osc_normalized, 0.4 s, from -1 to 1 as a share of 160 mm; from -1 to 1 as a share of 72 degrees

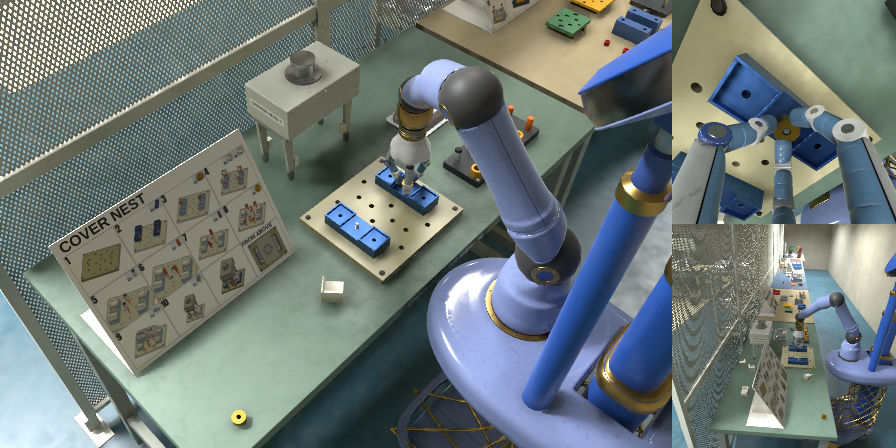R 444 -91 57, -1 1 -100, -98 -18 1, 18, tips 0 -16 145, 20 3 146, -14 7 145. Base. Camera -164 778 1146, 45 -47 -76, -72 -69 0

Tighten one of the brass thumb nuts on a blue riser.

[0.002, 0.001, 0.001, 0.000, -0.001, -0.068, 0.75, 0.000, 0.000, 0.000, -0.011, 0.009, -0.005, 0.008, 0.017, 0.006, 0.000, 0.000, 0.000]
